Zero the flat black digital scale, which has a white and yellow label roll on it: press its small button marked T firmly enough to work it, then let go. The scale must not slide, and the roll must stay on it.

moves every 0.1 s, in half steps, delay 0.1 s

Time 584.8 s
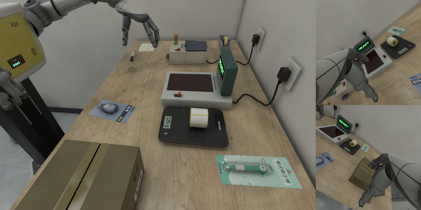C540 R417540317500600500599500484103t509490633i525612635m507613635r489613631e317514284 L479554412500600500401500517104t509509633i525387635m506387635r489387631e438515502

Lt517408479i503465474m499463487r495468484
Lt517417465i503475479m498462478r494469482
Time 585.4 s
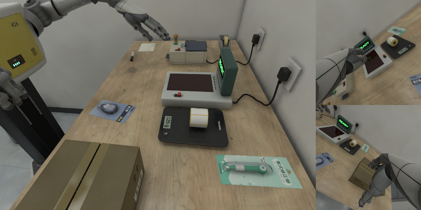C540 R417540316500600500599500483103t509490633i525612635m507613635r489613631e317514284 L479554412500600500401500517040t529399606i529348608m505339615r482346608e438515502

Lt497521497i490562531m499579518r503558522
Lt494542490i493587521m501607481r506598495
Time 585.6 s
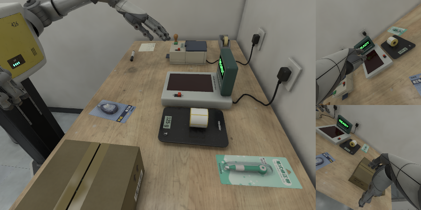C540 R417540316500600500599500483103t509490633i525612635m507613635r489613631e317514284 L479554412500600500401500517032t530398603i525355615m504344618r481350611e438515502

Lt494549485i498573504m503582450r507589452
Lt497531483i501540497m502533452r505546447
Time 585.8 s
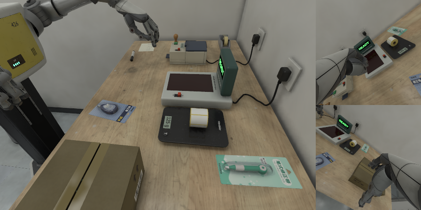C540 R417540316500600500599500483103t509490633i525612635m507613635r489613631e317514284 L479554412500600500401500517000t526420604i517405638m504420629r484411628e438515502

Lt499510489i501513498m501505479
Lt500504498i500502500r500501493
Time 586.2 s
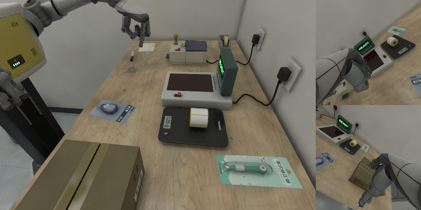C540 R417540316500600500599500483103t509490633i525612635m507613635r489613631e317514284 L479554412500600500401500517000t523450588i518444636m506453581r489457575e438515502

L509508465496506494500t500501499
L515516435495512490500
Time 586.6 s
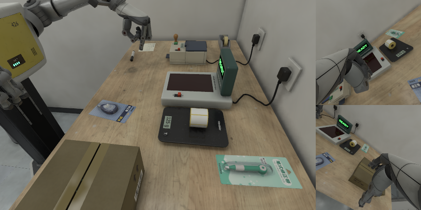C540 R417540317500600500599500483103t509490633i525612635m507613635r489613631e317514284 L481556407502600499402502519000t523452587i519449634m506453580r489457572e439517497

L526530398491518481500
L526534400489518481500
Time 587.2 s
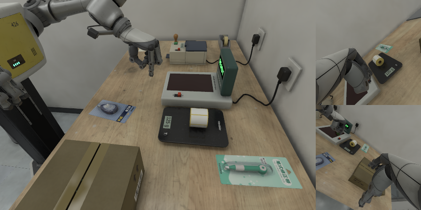C540 R417540316500600500599500483103t509490633i525612635m507613635r489613631e317514284 L490566375518598490409520536000t523452587i519448634m506453580r489457572e439525474

L523556407490518479500e481560426
L522562415489518481500
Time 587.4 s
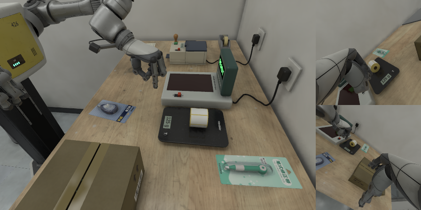C540 R417540316500600500599500483103t509490633i525612635m507613635r489613631e317514284 L494573362525596486414528543000t523452587i519448634m506453580r489457572e437529465

R498498504 L520566425489518481500
L514562443491514483500
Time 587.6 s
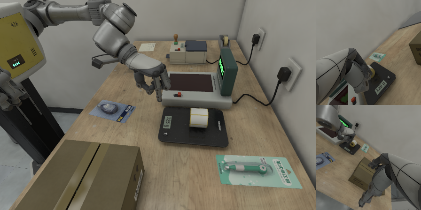C540 R417540316500600500599500483103t509490633i525612635m507613635r489613631e317514284 L497579352529594482419534547000t523452587i519448634m506453580r489457572e435535458

L509552463493512487500
L503532480495508492500
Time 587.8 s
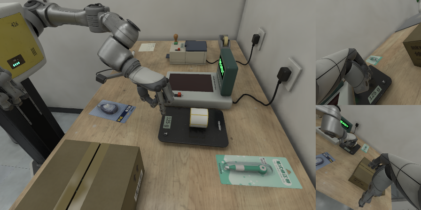C540 R417541316500600500599500483103t509490633i525612635m507613635r489613631e318514284 L499586345533592478424540551000t523452587i519448634m506453580r489457572e433540452

L500514494
hold
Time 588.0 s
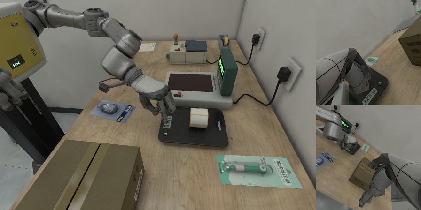C540 R417541316500600500599500483103t509490633i525612635m507613635r489613631e318514284 L500590343535590475426543552000t523452587i519448634m506453580r489457572e431543450

hold
hold
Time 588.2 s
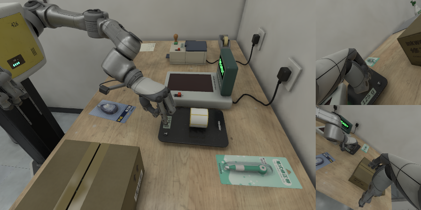C540 R417540317500600500599500483103t509490633i525612635m507613635r489613631e318514284 L500590342535590475427544552000t523452587i519448634m506453580r489457572e431544449

hold
L498496504
L496494506
hold
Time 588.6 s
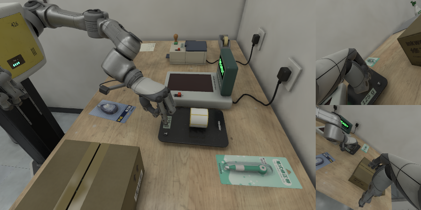C540 R417540316500600500599500483103t509490633i525612635m507613635r489613631e318514284 L500590342535590475427544552000t523452587i519448634m506453580r489457572e431544450

L496496506
hold
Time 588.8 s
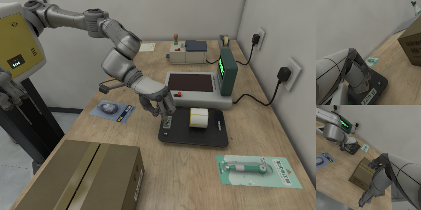C540 R417540316500600500599500483103t509490633i525612635m507613635r489613631e318514284 L500590343536590474427544552000t523452587i519448634m506453580r489457572e432543450

hold
L496526502
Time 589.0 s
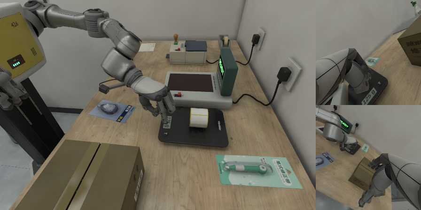C540 R417540316500600500599500483103t509490633i525612635m507613635r489613631e318514284 L500590343536590474427544552000t523452587i519448634m506453580r489457572e432543450

L496552500
L496554500
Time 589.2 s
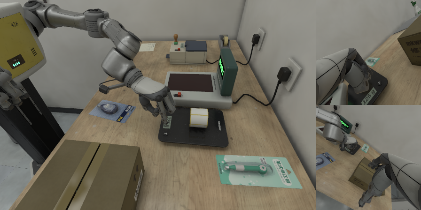C540 R417540317500600500599500483103t509490633i525612635m507613635r489613631e318514284 L500592343536590475427544552000t523452587i519448634m506453580r489457572e431544450

L498536504
L496522504
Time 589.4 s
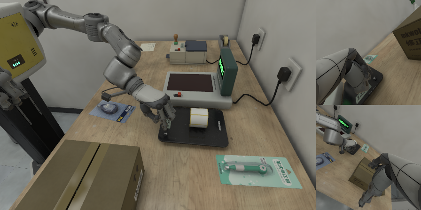C540 R417541316500600500599500483103t509490633i525612635m507613635r489613631e318514284 L500598342535590475427544552000t523452587i519448634m506453580r489457572e430548449

L498516504
L498512504
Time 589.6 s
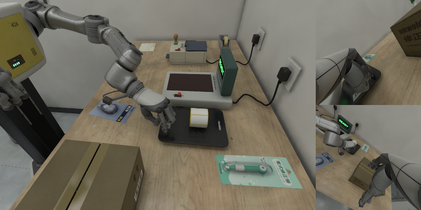C540 R417541316500600500599500483103t509490633i525612635m507613635r489613631e318514284 L500601342535590474427544552000t523452587i519448634m506453580r489457572e430549448

L498508504i500502499
L498506504
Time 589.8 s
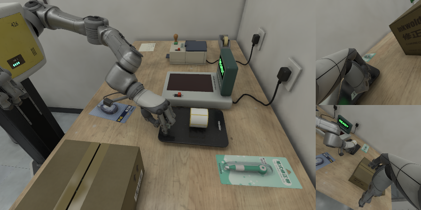C540 R417540317500600500599500483103t509490633i525612635m507613635r489613631e318514284 L500602342536590474427544552000t523452587i519448634m506453580r489457572e430550448

hold
Li500501500
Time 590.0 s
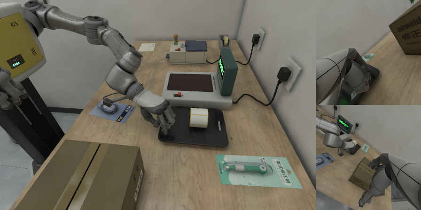C540 R417540317500600500599500483103t509490633i525612635m507613635r489613631e318514284 L500602342536590474427544552000t523452587i519448634m506453580r489457572e430550448

Li500503499
L500502504
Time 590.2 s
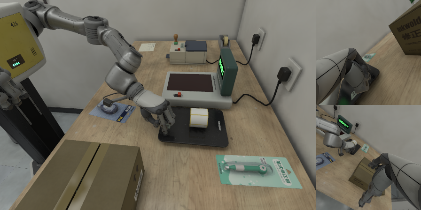C540 R417540317500600500599500483103t509490633i525612635m507613635r489613631e318514284 L500602342536590474427544552000t523452587i519448635m506453580r489457572e430550448

L498484504i500501500
L496460506i500503499
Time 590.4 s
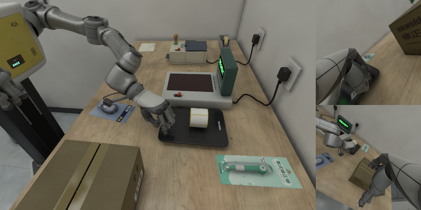C540 R417540316500600500599500483103t509490633i525612635m507613635r489613631e318514284 L500602342536590474427544552000t523452587i519448634m506453580r489457572e430550448

L491428509
L483408513i500499500
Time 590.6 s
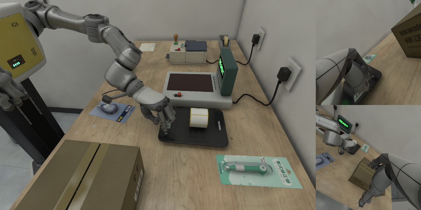C540 R418541316500600500599500483103t509490633i525612635m507613635r489613631e318514284 L500598343536590475427544552000t523452587i519450634m506453580r489457572e431548449

L474404520e518454533
L466410526e517460537
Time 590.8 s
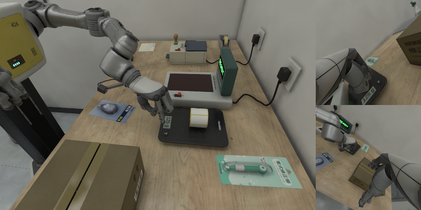C540 R417540316500600500599500483103t509490633i525612635m507613635r489613631e318514284 L498590343536590474427544552000t523452587i519451634m506453580r489457572e432543452

L455422533i500501500
L449436536
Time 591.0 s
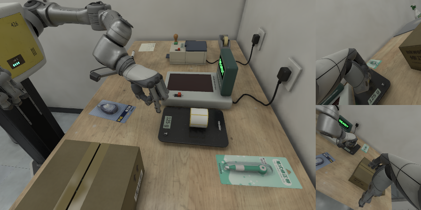C540 R417540316500600500599500483103t509490633i525612635m507613635r489613631e317514284 L494579346536590474427544552000t523452587i519449634m506453580r489457572e435538457

L453456535i500501500
L464472527i500499500
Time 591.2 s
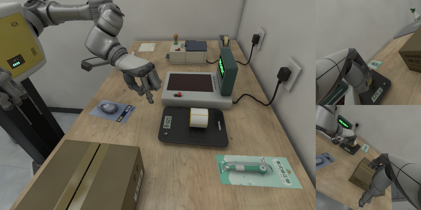C540 R417540316500600500599500483103t509490633i525612635m507613635r489613631e317514284 L490574349536590474427544552000t523452587i519449634m506453580r489457572e436534462

L479486516
L489494507
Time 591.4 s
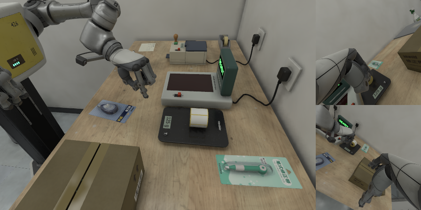C540 R417540317500600500599500483103t509490633i525612635m507613635r489613631e317514284 L486571352536590474427544552000t523452587i519450634m506453580r489457572e437532466

hold
hold
Li500498501
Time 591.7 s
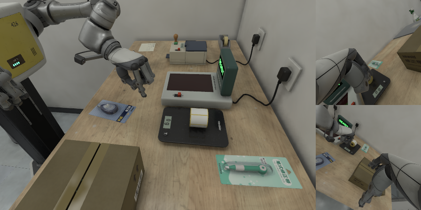C540 R417541316500600500599500483103t509490633i525612635m507613635r489613631e318514284 L485571353536590474427544552000t522453587i519451634m506453580r489457572e438531467

hold
hold
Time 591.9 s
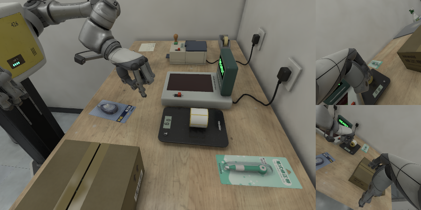C540 R417540316500600500599500483103t509490633i525612635m507613635r489613631e318514284 L485571353535590475427544552000t522452587i519450634m506453580r489457572e438531467

hold
hold
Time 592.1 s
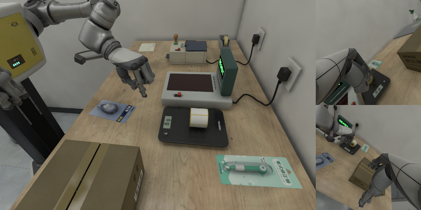C540 R417540317500600500599500483103t509490633i525612635m507613635r489613631e318514284 L485571353535590475427544552000t523452587i519449634m506453580r489457572e438531467

hold
hold
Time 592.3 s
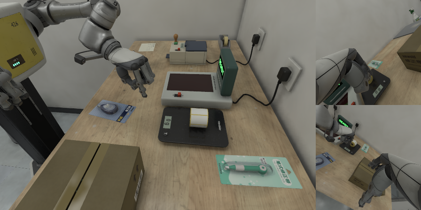C540 R417540316500600500599500483103t509490633i525612635m507613635r489613631e318514284 L485571353535590475427544552000t523452587i519449634m506453580r489457572e438531467

hold
hold
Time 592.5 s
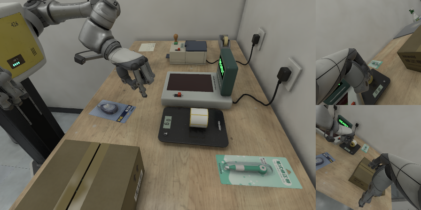C540 R417540316500600500599500483103t509490633i525612635m507613635r489613631e318514284 L485571353535590475427544552000t523452587i519449634m506453580r489457572e438531467

hold
hold
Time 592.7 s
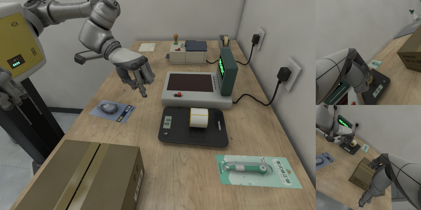C540 R417540316500600500599500483103t509490633i525612635m507613635r489613631e318514284 L485571353535590475427544552000t523452587i519449634m506453580r489457572e438531467

done
